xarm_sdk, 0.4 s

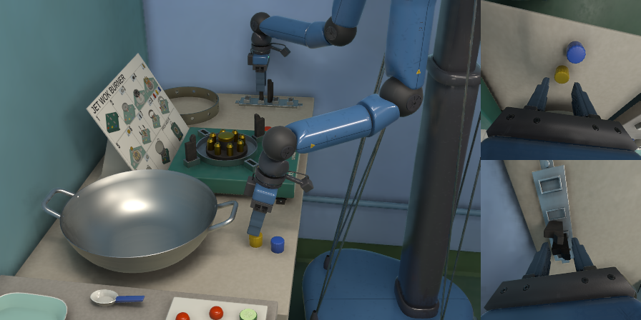R 378 -488 72, 0 0 -100, 13 99 0, 42. L 405 337 59, 24 -4 -97, 15 99 0, 45. Base. Camera 409 1467 866, 2 -87 -49, -100 -1 -2
right.set_servo_cartesian([377.7, -487.9, 71.6, -179.9, 0.2, 172.4])
right.set_gripper_position(381)
left.set_servo_cartesian([404.6, 337.4, 59.2, -179.8, 13.9, 171.6])
left.set_gripper_position(404)
base.move(0.0, 0.0, 0.0)

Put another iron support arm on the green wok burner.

right.set_servo_cartesian([377.8, -487.8, 68.6, -179.8, 0.3, 172.4])
right.set_gripper_position(20)
base.move(-0.1, -0.1, 0.0)
